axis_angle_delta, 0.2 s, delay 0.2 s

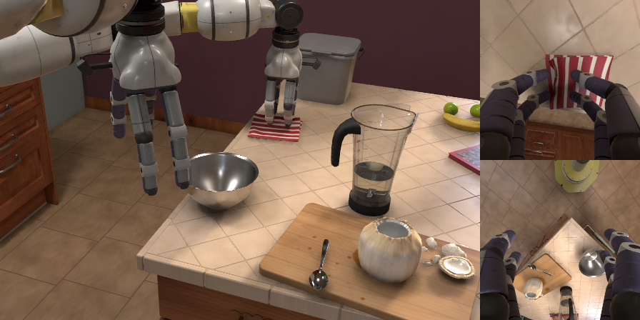R 571 0 291, 0 0 -100, -39 92 0, 202, tips 29 -117 235, 29 116 235, -29 116 235, -29 -116 235. L 897 751 36, 0 3 -100, -20 -98 -3, 47, tips 29 36 235, 29 -37 235, -29 -36 235, -29 36 235. Camera 722 -990 816, 2 88 -48, 100 -1 2

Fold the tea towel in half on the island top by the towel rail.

right position: 0.0 0.0 0.0
left position: 0.0 0.0 -0.8; gripper: 4.7; thumb: 0.0 0.0 0.0; index: 0.0 0.0 0.0; middle: 0.0 0.0 0.1; ring: 0.0 -0.1 0.0
